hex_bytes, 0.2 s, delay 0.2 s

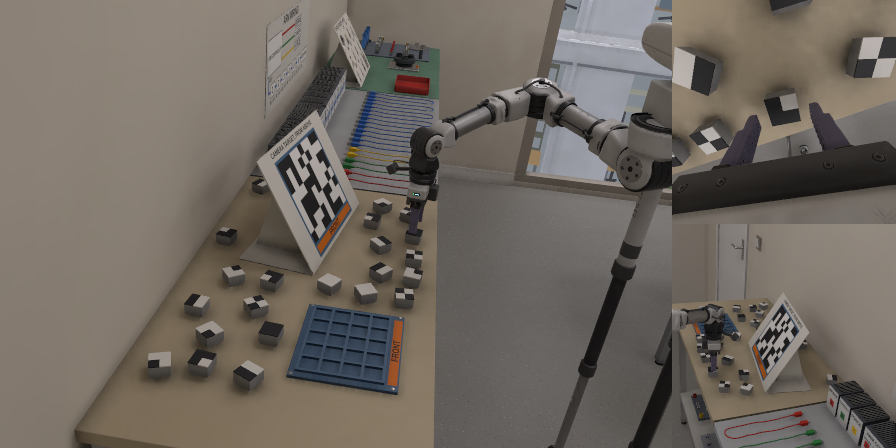R 267 761 1475, 1 100 0, 31 0 95, 60. Base. Camera 818, 3 47 88, 100 -7 0

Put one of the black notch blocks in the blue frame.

7FC7FE83B7F581780FD10800800800
